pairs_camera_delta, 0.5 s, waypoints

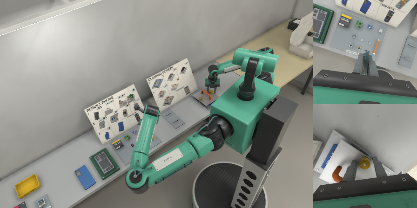R 439 -99 1892, 10 70 71, 99 2 -15, 42. L -69 137 1456, -21 45 87, 71 -55 45, 11. Base. Camera 1357, -9 -70 -71

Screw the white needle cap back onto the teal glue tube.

R: position x=-2 y=-31 z=-22 rotation rx=-0.3 ry=-1.7 rz=-1.8 grip=-3 | L: position x=+0 y=+0 z=+0 rotation rx=+0.1 ry=+0.0 rz=+0.0 grip=-2 | base forward=+0 left=+0 turn_left=+0.0
